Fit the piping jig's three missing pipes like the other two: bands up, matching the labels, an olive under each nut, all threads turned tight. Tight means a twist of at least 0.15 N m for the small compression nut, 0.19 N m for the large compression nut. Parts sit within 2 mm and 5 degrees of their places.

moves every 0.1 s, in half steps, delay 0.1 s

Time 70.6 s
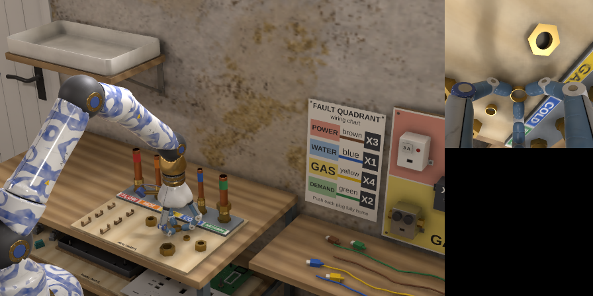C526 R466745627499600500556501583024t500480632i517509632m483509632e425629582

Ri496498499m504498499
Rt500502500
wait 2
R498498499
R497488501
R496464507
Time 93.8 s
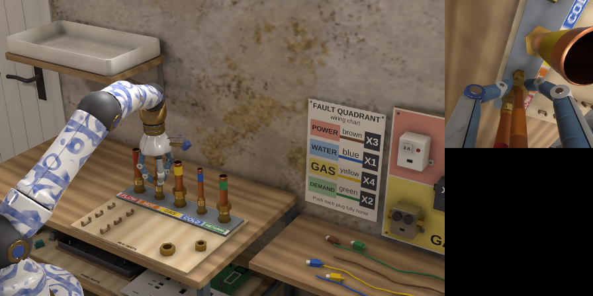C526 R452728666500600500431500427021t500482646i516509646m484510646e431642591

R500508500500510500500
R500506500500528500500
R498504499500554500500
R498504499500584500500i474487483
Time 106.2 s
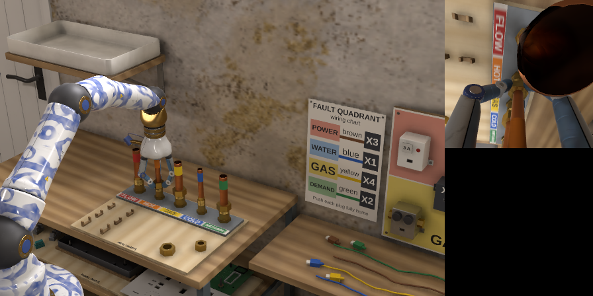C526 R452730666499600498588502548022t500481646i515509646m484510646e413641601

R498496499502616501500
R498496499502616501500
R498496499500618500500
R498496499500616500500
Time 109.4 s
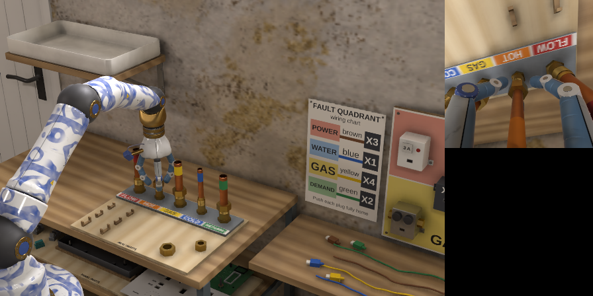C526 R452729666500600499471501596040t500473646i525514646m476514646e419640598

R501500498498390499500
R501500498500390500500
R498500499500388500500
R501500498500390500500t500504500i496498500m504498500
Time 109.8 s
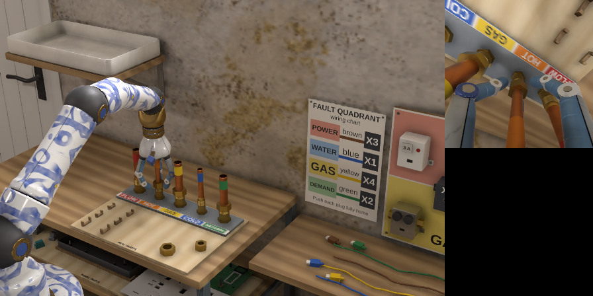C526 R452729666500600499409501542040t500473646i525514646m476514646e423640595

R500500500500390500500
R503500499500392500500m504498500
R503500499500394500500t500504500i496498500m504498500
R500500500500412500500i496498500m504498500
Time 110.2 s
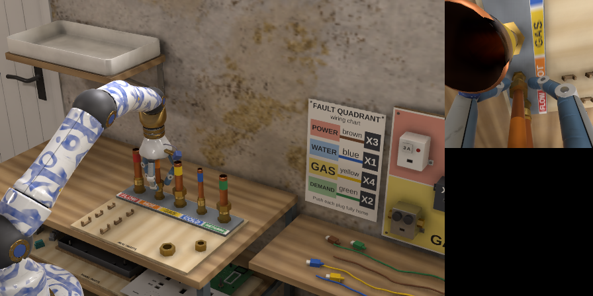C526 R452730666500600500408500462032t500477646i521512646m479512646e428642593

R500500500500436500500t500504500m504497500
R501500498500464500500t500504500i496498500m504497500
Rt500499500i496498500m499500500
R498500499500512500500i496498500
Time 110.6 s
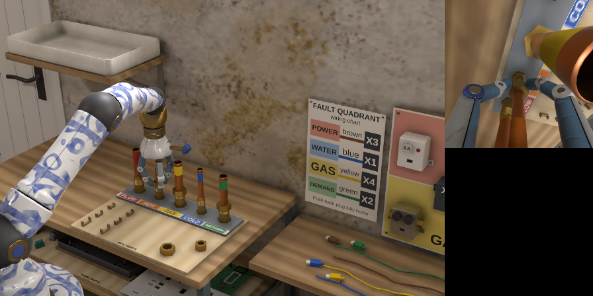C526 R452730666500600500431500428025t500480647i517510647m482510647e431643591

R498500499500534500500t500506498i494496497m509496496
R499500502500562500500t500514494i485492491m518490491
R499500502500588500500t500517493i481490489m521488489
R500498500500604500500t500517492i479490487m521487488
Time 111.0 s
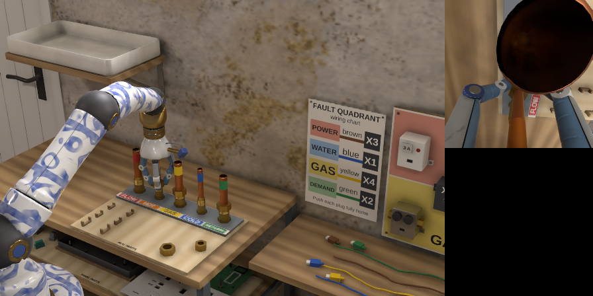C526 R452730666500600500410500456023t500481646i516508646m483511646e430642592

R498498499500608500500t500518491i477488485m522485486
R497498501500610500500t500520489i474487483m525484483
R499498502500610500500m525484483
R499498502500610500500
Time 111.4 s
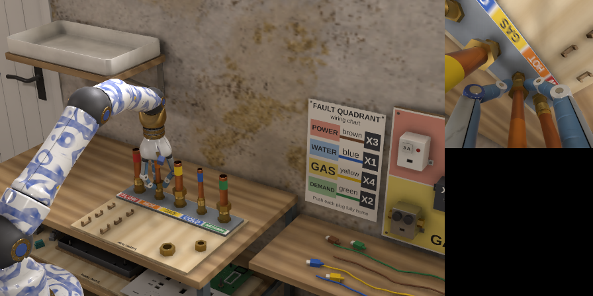C526 R452730666500600499407500536022t500481646i516508646m484510646e425641594

R499498502500610500500
R499498502500610500500
R499498502500610500500
R499498502500610500500
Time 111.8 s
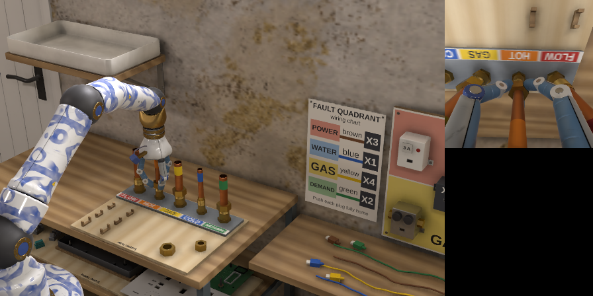C526 R452730666500600499464501593022t500481646i516508646m484510646e420640597

R499498502500610500500
R499496502500610500500
R500496500501610498500
R500498500501610498500
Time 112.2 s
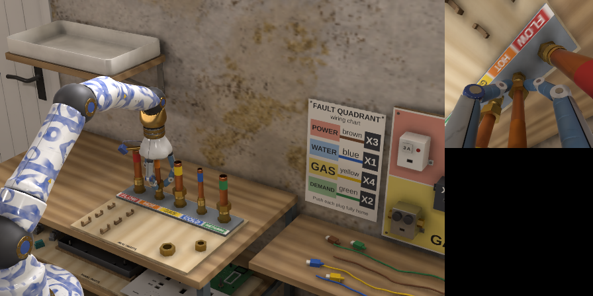C526 R452730666500600498544502590022t500481646i516508646m484510646e416641599

R500496500502612501500
R500496500502610501500
R500496500500610500500
R500496500500610500500
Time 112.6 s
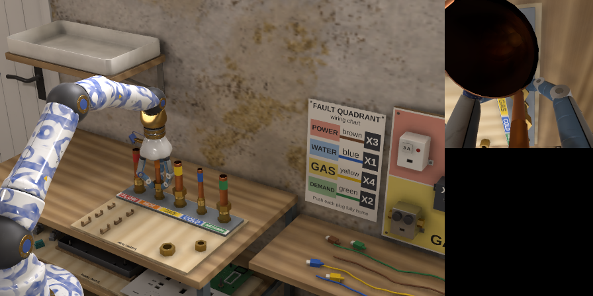C526 R452730666499600499596501527022t500481646i516509646m484510646e412641601

R500496500500610500500e473506514
R500496500501610498500
R500496500501610498500i475488484m525483483
R500496500500606500500
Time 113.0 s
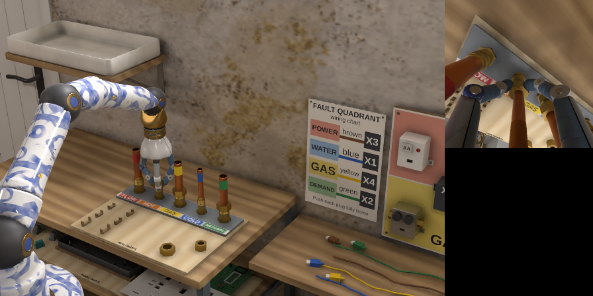C526 R452730666499600499585500447022t500481646i516509646m484510646e407642604

R500496500500602500500
R498496499501586498500
R498496499501568498500
R500496500500554500500
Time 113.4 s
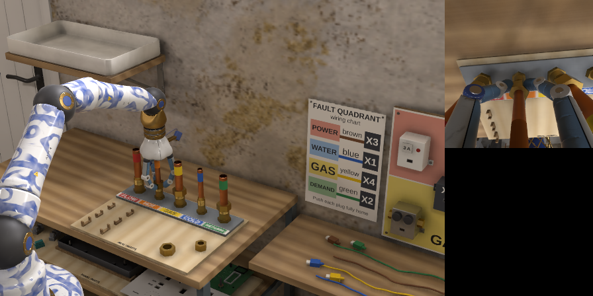C526 R452730666499600500530500405022t500481646i517508646m485512646e403644606

R500496500500546500500t501520490i473491484m522480483
R500496500500536500500
R501496498500526500500t501520490i471493484m520478484
R501496498500516500500
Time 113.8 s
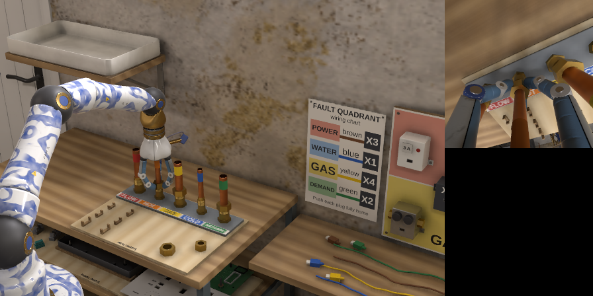C526 R452730666499600500500500400022t500482646i519507646m487513646e401644607

hold
Rt501520489i470494483m519477483
hold
Rt501518491i472492485m520480485
R502496501500500500500t500508497i487497495m509491495
R502494501500496500500t500499500i500500501m500500501
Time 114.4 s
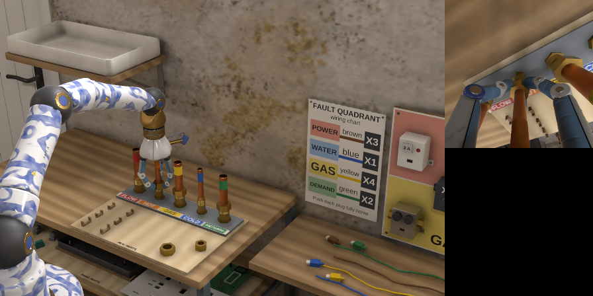C526 R452730666499600500496500400022t500481646i519506646m487513646e401644607

R501494498501496498500i501500500m499500500
Rt500498499i501501499m499500499
R500498500500500500500t500498500i502501499m499500499
Rt500497499i503502499m497501499
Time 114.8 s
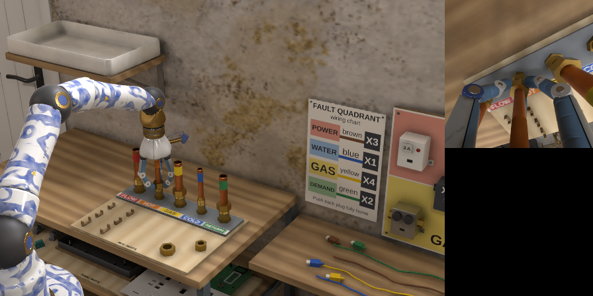C526 R452730666500600500498500400027t500479646i520507647m485515647e400644607

R500486500t500495500i504504500m493501500
R498464499i502505500m492500500
R499432497t500497501m495499501
R501402498500498500500
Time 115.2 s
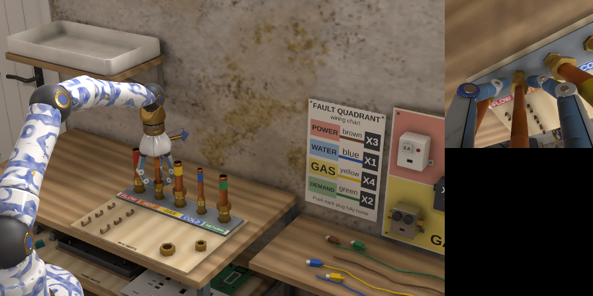C526 R452726666500600500498500400036t500474646i524511646m479515646e401643606

R508396484499486502500
R518408464499470502500i500501500m500499500
R532430437500446500500
R545454413498422499500
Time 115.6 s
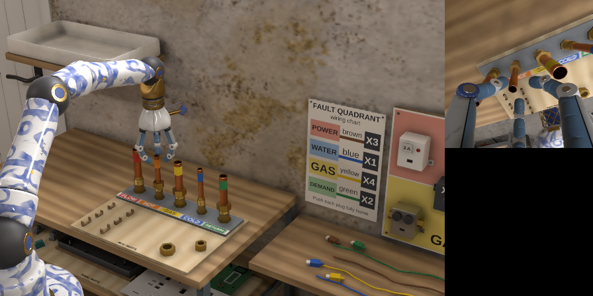C526 R454705663500600500510500400038t500473647i523513646m477514647e402635600

R552470398498408499500
R554482395498402499500
R554494395498398499500
R553508399498398499500
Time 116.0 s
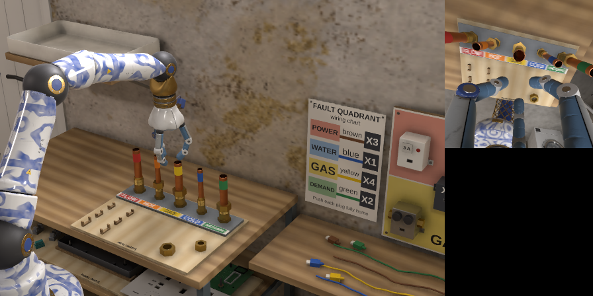C526 R464698642500600501568501427038t500473647i523513646m477514647e405624586

R550524404498398499500
R546538411497396498500
R542554418497396498500
R538572427497396501500
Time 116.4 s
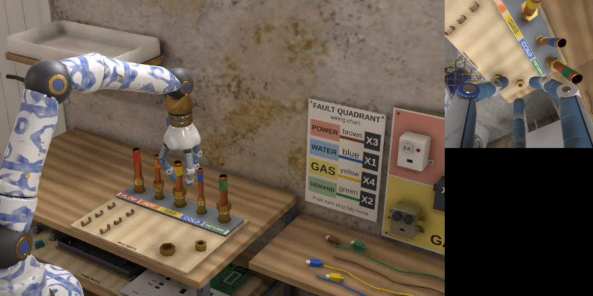C526 R475703621500600501600500496039t500473647i523514646m477514647e411618574

R531588439498400499500
R525598452498406499500
R516584467498426499500
R510562480500448500500
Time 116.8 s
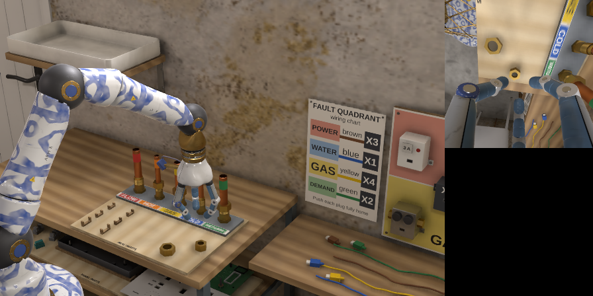C526 R482721607500600500576500565038t500473647i523514646m477514647e419620571

R504534490501472498500
R500512496
R500500500500498500500
hold
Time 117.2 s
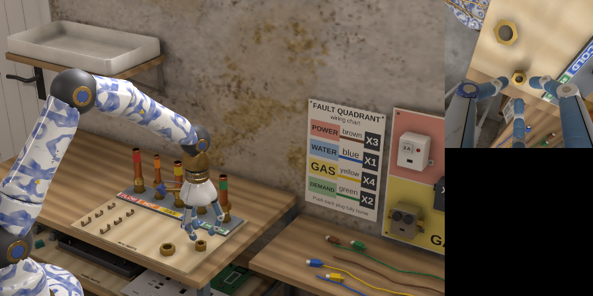C526 R483730604500600500557500582038t500473647i523514646m477514647e423622571

hold
R500512500
R500528500
R500540500
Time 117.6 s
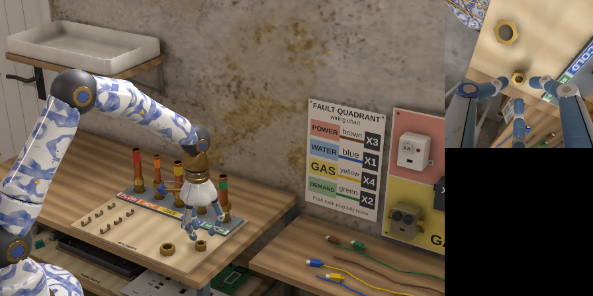C526 R483731604500600500557500582038t500473647i523514646m477514647e424623572

R498544499t500503500i498499500m503498500
R500534500t500505500i496498500m505497500
R500520500t500505500
R500508500t500505500i496498500m505497500
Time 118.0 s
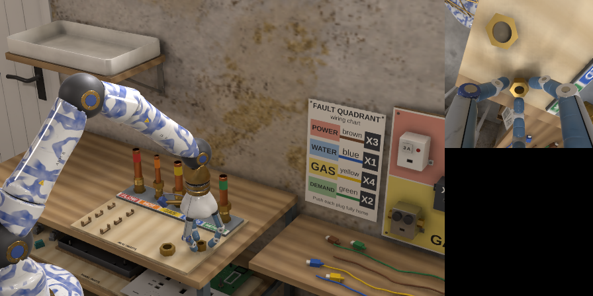C526 R483740604499600500557500582034t500475647i522513646m479512647e427626574

Rt500505500i496498500m505497500e496502507
Rt500505500i496498500m505497500
R500500500498498499500t500500499i499499500m501499499
Rt500505497i494496497m508495496
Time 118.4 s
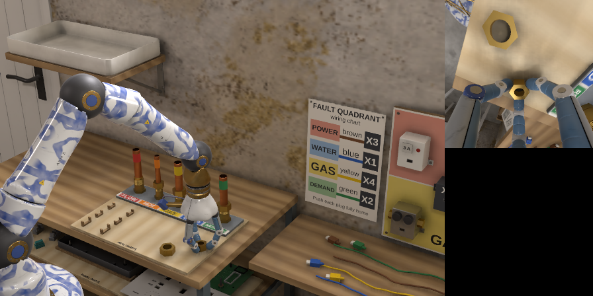C526 R483741604500600500557500582025t500480647i518511647m483510648e427626575

Rt500510495i488493494m513492492
R500498500t500514494i484491491m518490490
R500488500500496500500m517490491
R499476502500488500500
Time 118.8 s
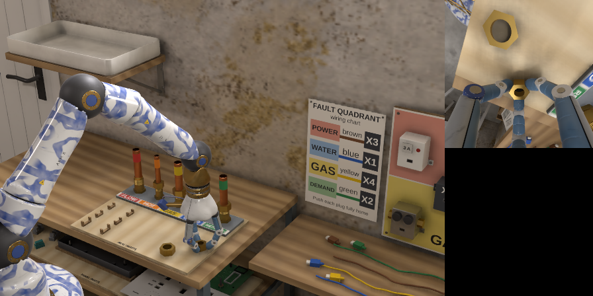C526 R483741604500600499556501583023t500481646i517510646m484509646e427626575

R500456507500464500500
R500440514500440500500
R499430525499420502500
R499428532499408502500
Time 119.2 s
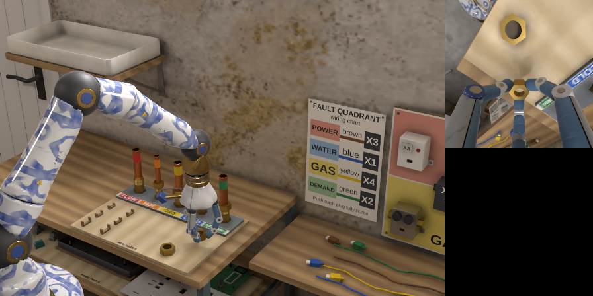C526 R483732606500600500533500594022t500481646i517510646m484509646e425623572

R499432539500404500500
R499436544500404500500
R498440548500404500500
R498446553500402500500
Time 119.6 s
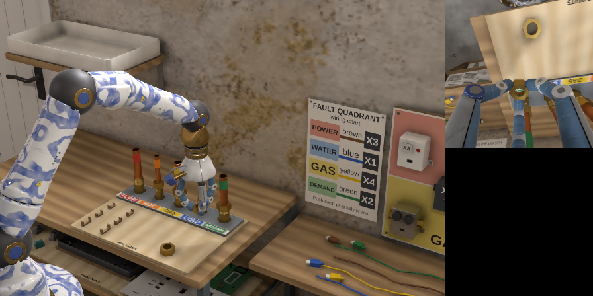C526 R483717614500600500463500593022t500481646i517510646m484509646e424621568

R498452556500402500500
R498458560500404500500
R499464563500404500500
R498470564500404500500
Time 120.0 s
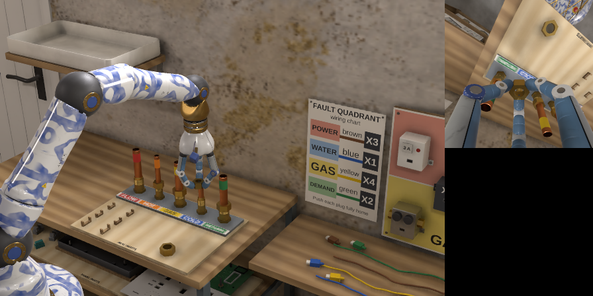C526 R482706626500600500410500544022t500481646i517510646m484509646e427624570

R498478564500406500500
R498484564501410498500
R499492551501430498500
R498496534500452500500
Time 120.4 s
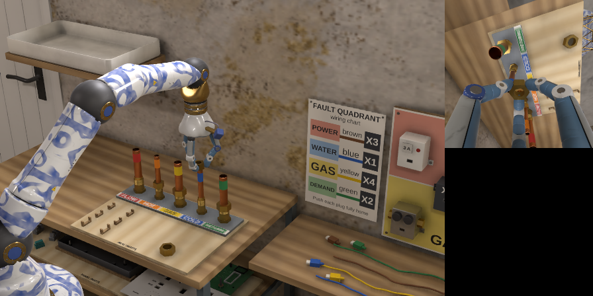C526 R482700640500600500403500474022t500481646i517510646m484509646e432631577

R499498516500474500500
hold
R500500500503500499500
hold
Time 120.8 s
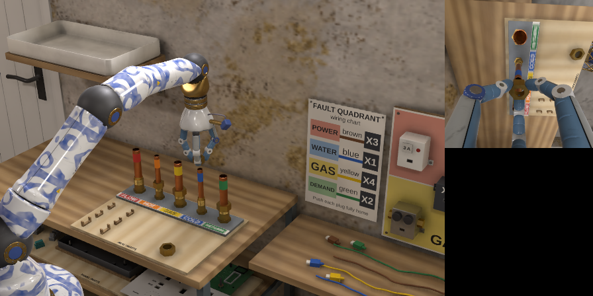C526 R482700645500600499412500453022t500481646i517510646m484509646e434635580

hold
R500506500t500515493i482489490m519488489
R503512499t500520490i476486485m524485484
R503520499i475486484m525485483
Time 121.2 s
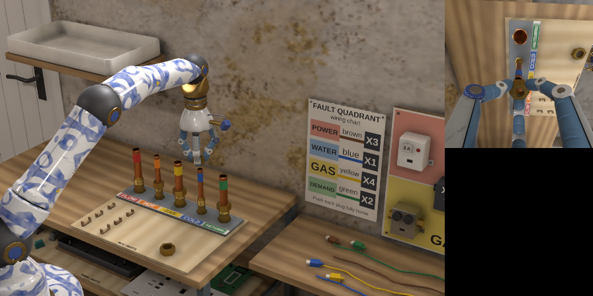C526 R482700645500600500412500453022t500481646i517510646m484509646e434634579

R503526499t500521489
R502526501
R500526500
R500528500
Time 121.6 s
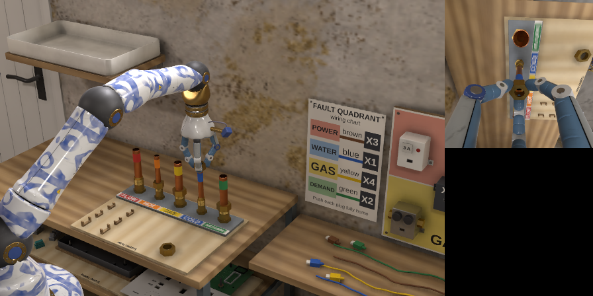C526 R483706645500600500412500453021t500482646i517510646m484509646e435635580

R500530500
R500542500
R500554500
R500562500
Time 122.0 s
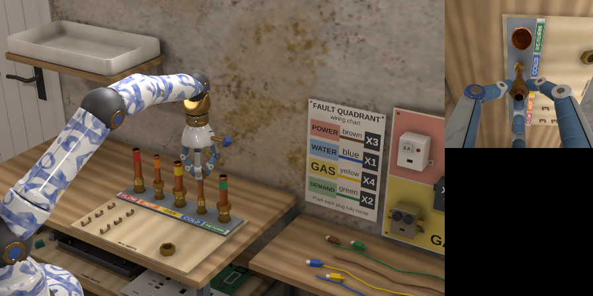C526 R483713645500600500412500453021t500482646i517510646m484509646e436637580

R500560500
R499548497
R499534497
R500520500
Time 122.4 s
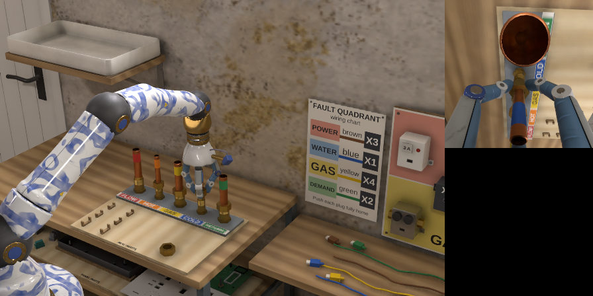C526 R483726645500600500412500453021t500482646i517510646m484509646e438639581

R500512500500504500500
R500504500500520500500
R500502500500540500500
R500502500500568500500
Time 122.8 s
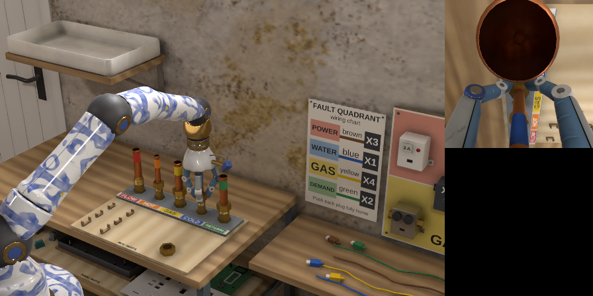C526 R483729645500600501409500459021t500482646i517510645m484509646e438640582

R500502500500594500500
R500502500500606500500
R500502500499610502500e476500523
R500502500499612502500
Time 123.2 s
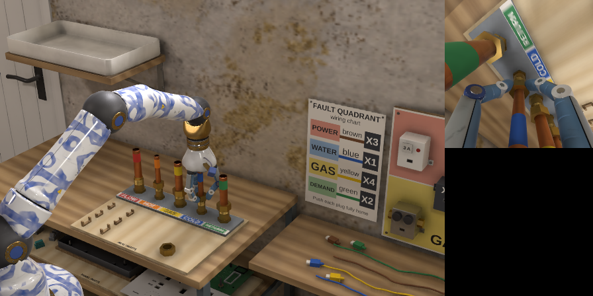C526 R483729645501600500402501521021t500482646i517510645m485509646e435639584

R500502500500612500500
R500502500500612500500
R500502500500612500500
R500502500500610500500
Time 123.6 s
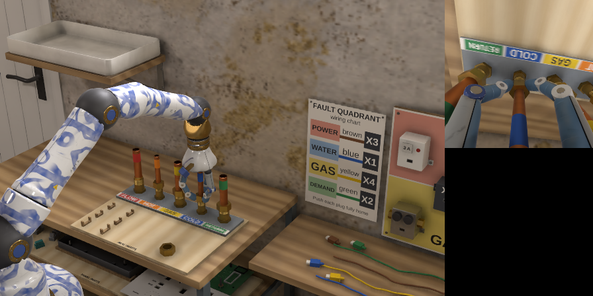C526 R483729645500600499450501587021t500482646i517510646m485509646e431640589

R500502500500610500500
R500502500502612501500
R500500500502612501500
R500500500500612500500
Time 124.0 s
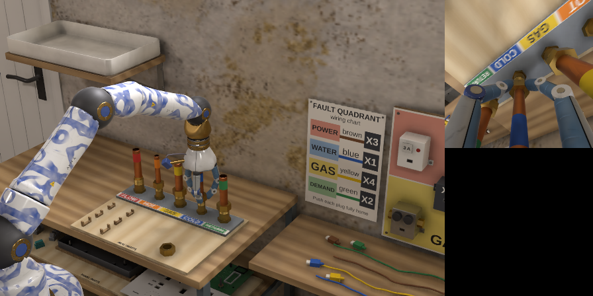C526 R483729645500600499530501595021t500482646i517510646m485509646e427640592

R499500502500612500500
R500500500500610500500
R500500500502610501500
R500500500502610501500
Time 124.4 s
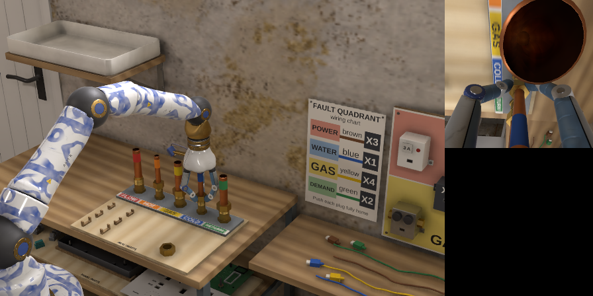C526 R483729645499600499591501541021t500482646i517510646m485509646e424641595

R500498500500610500500
R499498502500610500500
R499498502501610498500e478508520
R500498500500608500500
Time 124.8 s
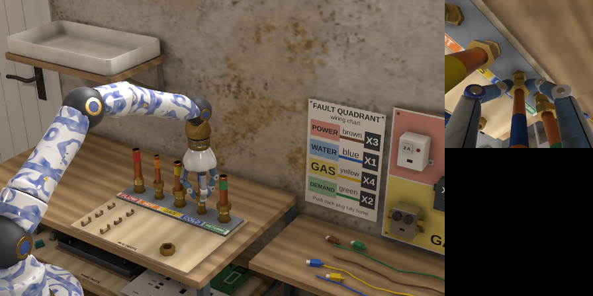C526 R483729645499600500592501460021t500482646i517510646m484509646e421643598

R500498500500610500500
R500498500500608500500
R500498500500604500500t500516492i481489489m519488488
R500498500500582500500t500505498i493496497m507496497
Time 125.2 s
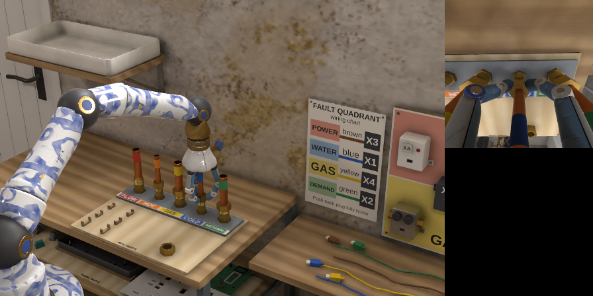C526 R483729645499600500533501405021t500482646i517510646m485509646e417645602

R500498500501554498500t500499500i501500500m499500500
R500498500500526500500t500499500i501501500m499501500
R500498500500510500500t500498500i501501500m499501500
Rt500498499i501501499m498501499
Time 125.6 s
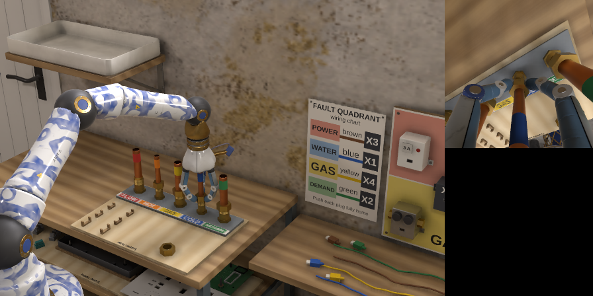C526 R483729645499600501489500401026t500480647i519511646m483511647e415646604

Rt500494500i504503500m494503500
R500500500500498500500t500494500i506503500m493503500
R500500500500484500500i504503500m495502500
R500500500500464500500i502501500
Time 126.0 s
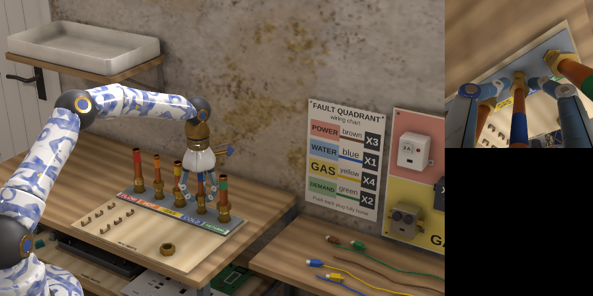C526 R483729645499600501488501401035t500475646i522513646m478513647e415646604

R501500498500436500500t500499500
R501500498498408499500e510494492
R498498499500392500500
R500498500500388500500
